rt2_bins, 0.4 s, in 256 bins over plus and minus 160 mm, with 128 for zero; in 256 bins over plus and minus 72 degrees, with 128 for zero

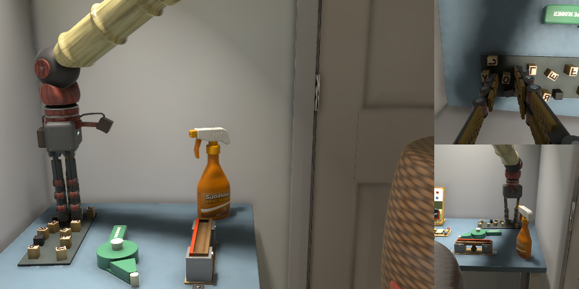R 666 -429 38, -1 1 -100, 7 100 1, 29. Base. Camera 542 492 381, -18 -95 -24, -98 19 -1

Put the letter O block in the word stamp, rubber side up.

0 128 128 127 128 127 128 255 128 128 128
